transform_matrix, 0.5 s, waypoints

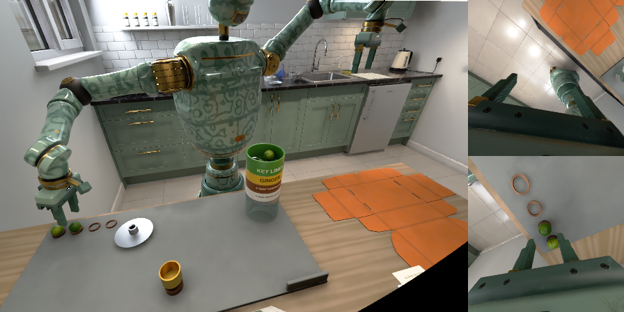R 110 -651 899, -10 -14 -99, 76 -64 1, 44. L 424 392 1232, 0 0 -100, 0 -100 0, 110. Base. Camera 781 -557 1366, -66 55 -51, 64 77 -2
right matrix: 0.636 0.764 -0.103 0.110 0.752 -0.645 -0.138 -0.651 -0.172 0.010 -0.985 0.899; gripper: 0.044
left matrix: 1.000 0.001 0.002 0.424 0.001 -1.000 0.003 0.392 0.002 -0.003 -1.000 1.232; gripper: 0.110
base: 0.000 0.000 0.000

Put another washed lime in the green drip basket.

right matrix: 0.636 0.765 -0.103 0.111 0.752 -0.644 -0.140 -0.650 -0.173 0.012 -0.985 0.869
